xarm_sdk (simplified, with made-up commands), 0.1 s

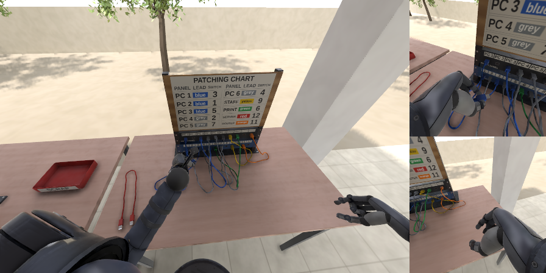R 445 -332 995, 9 64 -77, 99 -14 0, 17, tips 15 24 124, 15 70 125, 6 43 74, -10 40 66, -21 39 60. L 489 228 942, 60 -27 -75, -40 -91 0, 4, tips 16 -32 124, 16 -58 126, 7 -45 63, -10 -43 56, -22 -42 51. Base. Head 20 42. Camera 129 29 1471, 70 25 -67, 34 -94 0
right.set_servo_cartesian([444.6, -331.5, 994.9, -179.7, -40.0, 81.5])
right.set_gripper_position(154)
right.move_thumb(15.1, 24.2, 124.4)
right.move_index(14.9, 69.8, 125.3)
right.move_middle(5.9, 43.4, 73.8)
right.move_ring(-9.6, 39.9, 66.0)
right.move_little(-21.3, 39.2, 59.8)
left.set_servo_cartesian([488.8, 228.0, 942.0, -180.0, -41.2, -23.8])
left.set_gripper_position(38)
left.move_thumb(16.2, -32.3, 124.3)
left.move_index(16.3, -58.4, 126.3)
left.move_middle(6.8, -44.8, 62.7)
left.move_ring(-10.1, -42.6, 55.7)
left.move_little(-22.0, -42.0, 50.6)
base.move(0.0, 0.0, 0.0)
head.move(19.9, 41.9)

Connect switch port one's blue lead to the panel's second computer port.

right.set_servo_cartesian([444.4, -331.8, 994.7, -179.7, -40.0, 81.5])
right.set_gripper_position(149)
right.move_thumb(15.0, 24.3, 124.4)
right.move_index(14.8, 69.6, 125.1)
right.move_middle(5.7, 43.7, 74.1)
right.move_ring(-9.7, 40.4, 65.7)
right.move_little(-21.1, 39.3, 59.9)
left.set_servo_cartesian([502.2, 231.1, 950.2, -179.8, -40.4, -14.4])
left.set_gripper_position(0)
left.move_thumb(16.7, -41.8, 122.2)
left.move_index(17.2, -48.1, 123.0)
left.move_middle(6.8, -44.8, 63.0)
left.move_ring(-10.2, -42.8, 55.4)
left.move_little(-21.4, -41.2, 51.2)
base.move(0.1, 0.0, 0.0)
